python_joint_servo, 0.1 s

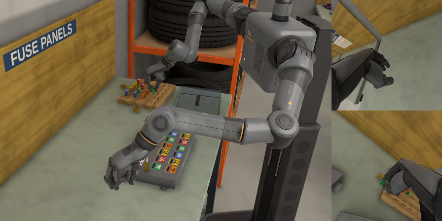R joints 72 88 -105 138 29 -67 115, 473 -261 143, -3 1 -100, 89 -46 -3, 3, tips 17 37 122, 24 56 125, 6 56 124, -13 42 56. L joints 28 56 -22 85 43 -63 29, 667 437 168, -1 1 -100, -98 -17 1, 30, tips 17 -24 124, 26 -70 125, 6 -70 124, -13 -40 67. Torso joints 752. Base. Camera 740 1327 872, -18 -87 -46, -98 18 5
right.servo_j([1.252, 1.541, -1.840, 2.408, 0.503, -1.178, 2.008])
right.gripper.move(0.003)
right.move_thumb(0.017, 0.037, 0.122)
right.move_index(0.024, 0.056, 0.125)
right.move_middle(0.006, 0.056, 0.124)
right.move_ring(-0.013, 0.042, 0.056)
left.servo_j([0.497, 0.976, -0.380, 1.480, 0.757, -1.107, 0.506])
left.gripper.move(0.030)
left.move_thumb(0.017, -0.024, 0.124)
left.move_index(0.026, -0.070, 0.125)
left.move_middle(0.006, -0.070, 0.124)
left.move_ring(-0.013, -0.040, 0.067)
torso.move(0.752)
base.move(0.000, 0.000, 0.000)

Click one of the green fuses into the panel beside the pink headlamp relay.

right.servo_j([1.281, 1.383, -1.800, 2.401, 0.566, -1.299, 2.072])
right.gripper.move(0.000)
right.move_thumb(0.023, 0.074, 0.102)
right.move_index(0.022, 0.033, 0.114)
right.move_middle(0.006, 0.038, 0.114)
right.move_ring(-0.013, 0.042, 0.057)
left.servo_j([0.496, 0.977, -0.379, 1.481, 0.759, -1.108, 0.506])
left.gripper.move(0.031)
left.move_thumb(0.017, -0.023, 0.124)
left.move_index(0.025, -0.071, 0.125)
